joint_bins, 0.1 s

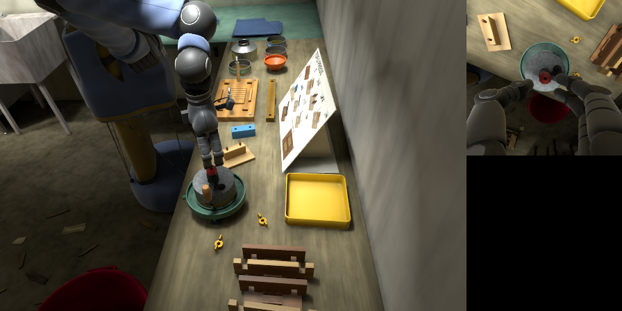R joints 20 137 -46 88 -75 44 152, 268 -959 216, 0 0 -100, 8 -100 0, 40, tips 0 -32 176, 15 30 178, -15 30 178. Torso joints 444. Base. Camera 257 -1622 796, 8 74 -67, 98 -19 -9

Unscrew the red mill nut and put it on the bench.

130 126 126 130 129 125 130 62 128 125 129 128 132 129 128 132 129 127 128 128 128
